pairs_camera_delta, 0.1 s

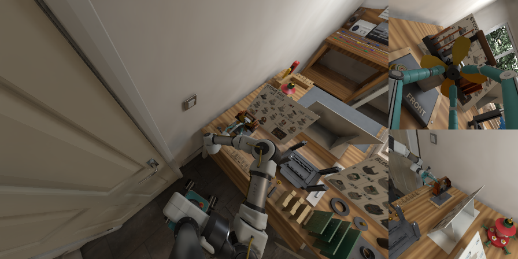R 348 -25 980, 78 -50 38, 57 33 -75, 37, tips 0 -25 200, 22 13 199, -22 12 200. Base. Camera 993, 0 -47 -88

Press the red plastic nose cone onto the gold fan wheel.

position x=-3 y=+2 z=-2 rotation rx=+0.0 ry=+0.1 rz=+0.1 grip=+1 thumb thumb_x=+0 thumb_y=+1 thumb_z=+0 index index_x=-1 index_y=+0 index_z=+0 middle middle_x=+0 middle_y=+0 middle_z=+0
